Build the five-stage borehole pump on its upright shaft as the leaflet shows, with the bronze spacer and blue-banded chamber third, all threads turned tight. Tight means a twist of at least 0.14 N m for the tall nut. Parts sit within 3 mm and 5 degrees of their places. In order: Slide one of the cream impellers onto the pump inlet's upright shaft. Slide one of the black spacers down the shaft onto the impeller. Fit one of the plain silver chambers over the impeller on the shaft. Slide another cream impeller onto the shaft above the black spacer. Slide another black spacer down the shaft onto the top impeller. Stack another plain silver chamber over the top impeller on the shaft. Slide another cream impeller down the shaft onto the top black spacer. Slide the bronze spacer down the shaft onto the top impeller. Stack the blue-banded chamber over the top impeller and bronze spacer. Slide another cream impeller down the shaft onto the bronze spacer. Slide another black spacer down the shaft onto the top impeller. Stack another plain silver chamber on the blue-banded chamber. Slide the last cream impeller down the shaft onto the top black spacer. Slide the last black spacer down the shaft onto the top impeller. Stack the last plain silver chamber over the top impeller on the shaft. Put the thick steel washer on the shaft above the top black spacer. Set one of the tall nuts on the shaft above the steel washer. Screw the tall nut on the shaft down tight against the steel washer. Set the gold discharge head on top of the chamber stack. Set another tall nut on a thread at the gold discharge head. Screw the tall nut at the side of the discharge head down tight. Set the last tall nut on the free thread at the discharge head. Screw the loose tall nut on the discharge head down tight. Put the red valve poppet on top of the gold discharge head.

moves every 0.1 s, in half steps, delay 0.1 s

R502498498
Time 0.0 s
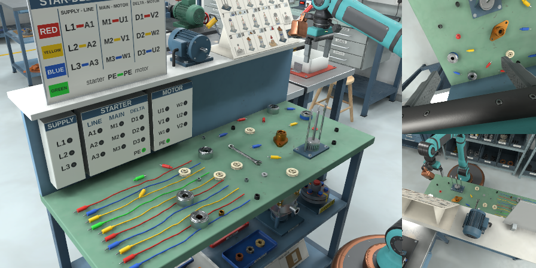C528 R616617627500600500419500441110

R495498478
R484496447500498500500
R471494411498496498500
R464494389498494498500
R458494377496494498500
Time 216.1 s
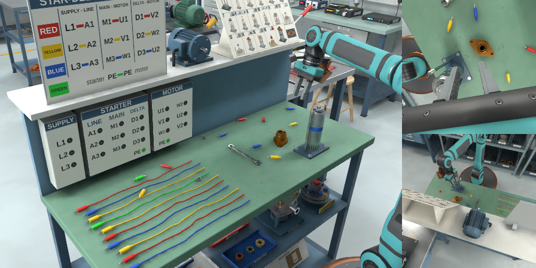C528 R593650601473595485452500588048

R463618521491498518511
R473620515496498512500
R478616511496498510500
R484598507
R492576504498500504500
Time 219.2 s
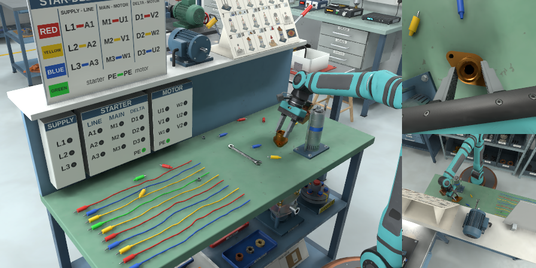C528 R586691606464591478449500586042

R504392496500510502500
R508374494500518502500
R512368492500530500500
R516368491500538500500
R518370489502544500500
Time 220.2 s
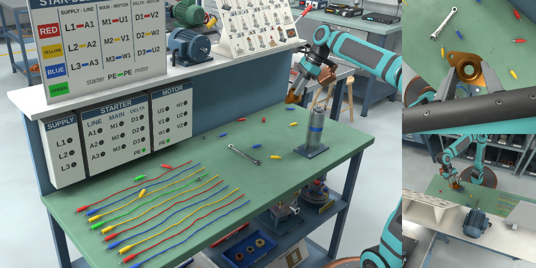C528 R593640602458591499497500600042

R586452441500520500500
R592482435
R580508445
R557522460
R533534477
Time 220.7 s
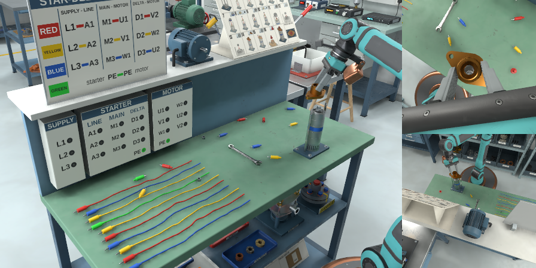C528 R611633590458591504509500600042

R516538487
R508528492
hold
hold
hold
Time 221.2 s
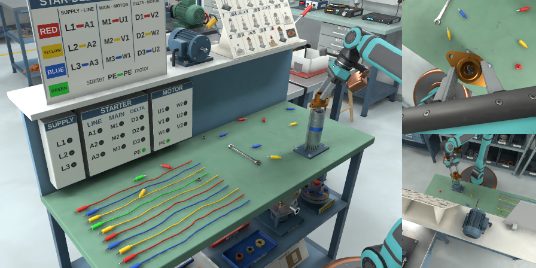C528 R614640587458591503509500600042

R500496500
R500500500
R500506500
R502512498
R502516496
R502516496
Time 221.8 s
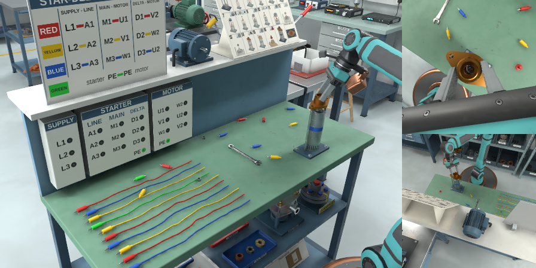C528 R614642588458591503509500600042

R502516498502502500500
R502518498
R502518498
R502516498
hold
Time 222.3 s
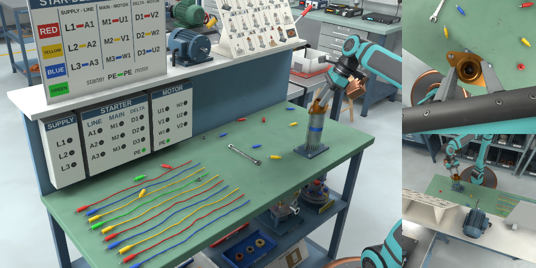C528 R614647587458591504509499600042

R500502498
hold
hold
R500500498500500500510
R500500498500500500506
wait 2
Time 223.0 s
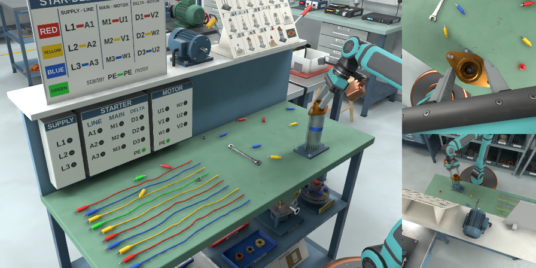C528 R614648587458591504509500600048

R500486498500498500500
R494462496500496500500
R475454483500484498500
R441466464500464494500
R412484449500446490500
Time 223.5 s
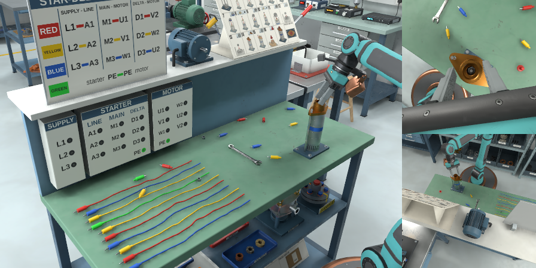C528 R612643587459591503506500600048

R396494441500438488500
R392498438502434488500
R392500438504432490500
R390500438504432490500
R390500440504432490500
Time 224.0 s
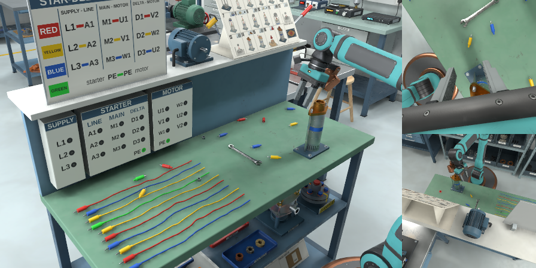C528 R590641575470595488461499592048

R390502440506432492500
R392508440508434492500
R392516442508434494497
R394524444508434494497
R396536447508436496500
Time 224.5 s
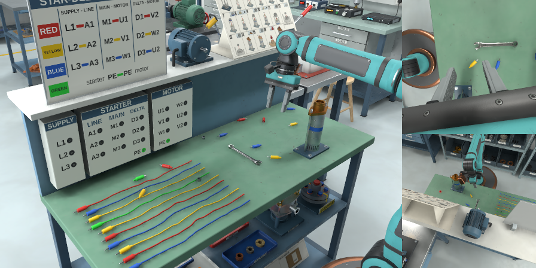C528 R562644561488597481417500555045

R398546449510438496500
R402556451510440498496
R404564453510442498500
R407568455508444500497
R407568455510444502500
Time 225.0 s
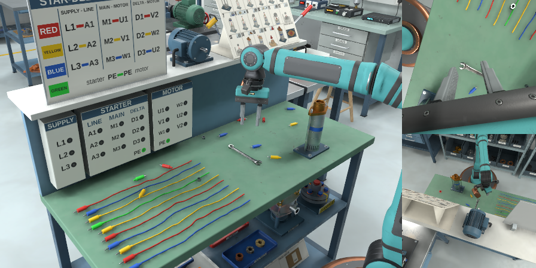C528 R541654551498599485401501515041

R407570457510444502497
R405570457510444502500
R405570457510444504497
R405570457508444504500
R409568457508446506497
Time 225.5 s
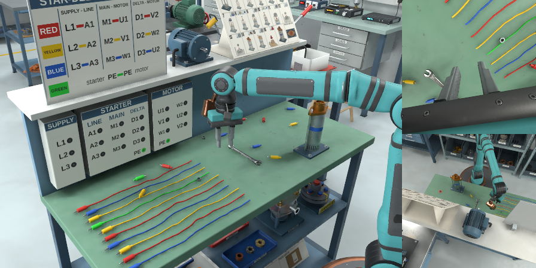C528 R519670541503600493404501471032

R411570459508448506500
R427568468506458506500
R451564478504470504500
R474548489502484504500
R492526496
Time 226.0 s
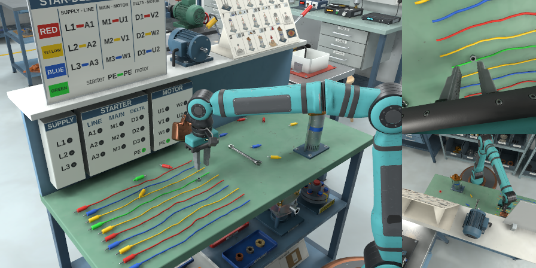C528 R501686533501600500421501438029

hold
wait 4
R504496500
hold
hold
hold
